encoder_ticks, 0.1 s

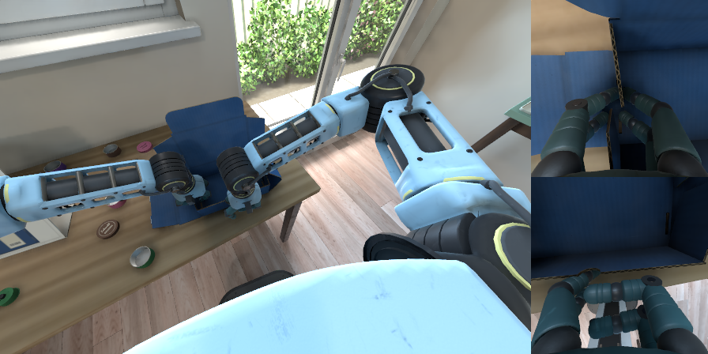R joints 95 28 -108 122 -102 77 8, 359 -57 41, 12 -5 -99, -3 -100 4, 0, tips 17 -32 133, 19 -21 85, -19 -22 80, -19 -50 129. L joints 91 33 -110 112 -114 69 -6, 461 84 22, 29 -1 -96, -1 -100 1, 0, tips 19 9 131, 19 -6 130, -19 -22 126, -19 7 129. Torso joints 586. Base. Head -20 55. Camera 119 -26 535, 53 -20 -82, -35 -94 0
3124,2362,815,3435,885,2928,2138,0,17,-32,133,19,-21,85,-19,-22,80,-19,-50,129,3089,2429,797,3319,751,2828,1984,0,19,9,131,19,-6,130,-19,-22,126,-19,7,129,586,0,0,2048,1817,2677

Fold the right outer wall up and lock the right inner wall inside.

3123,2361,817,3422,890,2927,2126,0,17,-33,133,19,-21,85,-19,-22,81,-19,-50,129,3082,2427,791,3310,744,2822,1982,0,18,2,126,19,2,126,-19,-23,126,-19,7,130,586,0,0,2048,1817,2677
